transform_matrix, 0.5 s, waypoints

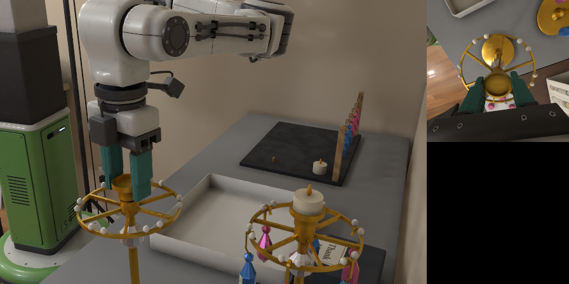R 492 -518 1063, 0 0 -100, 94 -35 0, 46. Base. Camera 759 -1019 1367, -24 89 -39, 96 27 1
matrix: 0.353 0.936 0.000 0.492 0.936 -0.353 -0.001 -0.518 -0.001 0.000 -1.000 1.063; gripper: 0.046
base: 0.000 0.000 0.000

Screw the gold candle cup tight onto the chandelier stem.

matrix: 0.997 0.077 -0.001 0.492 0.077 -0.997 0.000 -0.518 -0.001 0.000 -1.000 1.062; gripper: 0.040
